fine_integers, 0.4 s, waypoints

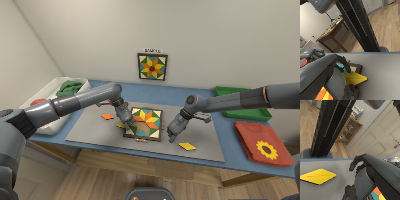R 399 -141 54, 0 0 -100, -59 80 0, 25, tips 17 18 108, 27 75 109, 6 44 75, -13 40 66. L 473 144 53, 0 0 -100, 75 66 0, 19, tips 17 -21 108, 26 -70 109, 6 -44 64, -13 -42 57. Base. Camera 130 0 632, 68 0 -73, -1 -100 0
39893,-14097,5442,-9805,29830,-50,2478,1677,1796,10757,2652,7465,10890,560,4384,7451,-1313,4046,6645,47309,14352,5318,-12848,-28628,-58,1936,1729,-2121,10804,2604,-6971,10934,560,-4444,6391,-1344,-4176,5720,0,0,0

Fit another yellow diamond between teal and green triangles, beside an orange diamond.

36031,-19704,3543,-10838,29567,56,2509,1685,1848,10761,2624,7474,10884,560,4421,7421,-1332,3996,6568,49694,7991,4664,-11210,-29357,-33,433,1780,-2775,10585,2505,-6236,10631,560,-4496,6369,-1338,-4221,5676,-17,1,4
